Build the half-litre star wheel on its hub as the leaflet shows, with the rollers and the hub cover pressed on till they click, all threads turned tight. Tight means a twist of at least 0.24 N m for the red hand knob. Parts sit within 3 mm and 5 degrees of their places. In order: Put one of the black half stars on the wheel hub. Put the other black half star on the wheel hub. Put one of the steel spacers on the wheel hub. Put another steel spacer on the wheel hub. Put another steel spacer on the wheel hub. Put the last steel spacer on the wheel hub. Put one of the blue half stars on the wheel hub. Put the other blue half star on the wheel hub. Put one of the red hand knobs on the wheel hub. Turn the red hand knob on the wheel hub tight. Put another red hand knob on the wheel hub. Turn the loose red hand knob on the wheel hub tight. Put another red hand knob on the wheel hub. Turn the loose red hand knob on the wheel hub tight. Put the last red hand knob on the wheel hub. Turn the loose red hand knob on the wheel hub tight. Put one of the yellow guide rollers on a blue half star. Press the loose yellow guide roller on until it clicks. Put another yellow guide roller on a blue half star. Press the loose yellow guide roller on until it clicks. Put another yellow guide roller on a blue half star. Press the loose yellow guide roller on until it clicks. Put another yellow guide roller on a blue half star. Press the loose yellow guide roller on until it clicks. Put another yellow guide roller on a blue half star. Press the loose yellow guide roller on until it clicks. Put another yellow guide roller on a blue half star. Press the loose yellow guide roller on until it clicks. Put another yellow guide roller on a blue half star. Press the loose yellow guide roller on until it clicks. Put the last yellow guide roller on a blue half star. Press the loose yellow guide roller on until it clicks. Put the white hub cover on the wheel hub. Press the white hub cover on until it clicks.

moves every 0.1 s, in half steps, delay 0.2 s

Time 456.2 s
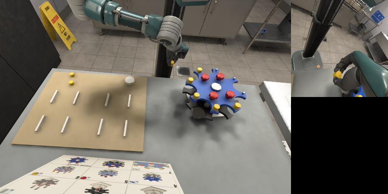C554 R539610384500600500563500578012t515530624i524555625m506560625r490543556l478542551e450552392

R642472493e620510417
R640476492e626504428
R636484492e625504443
R614498493
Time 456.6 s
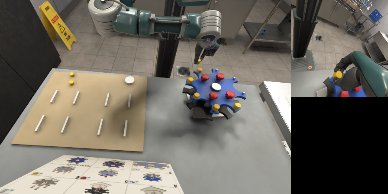C554 R568604382499600500563500578012t515530624i524555625m506560625r490543556l478542551e473555372

R588514495
R548528497
R519532501
R503522503
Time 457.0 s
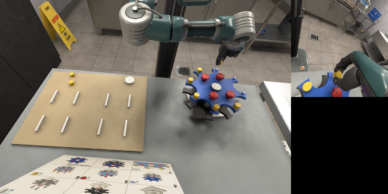C554 R591605380500600500563500578012t515530624i524555625m506560625r490543556l478542551e498557362

hold
hold
hold
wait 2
R500500500
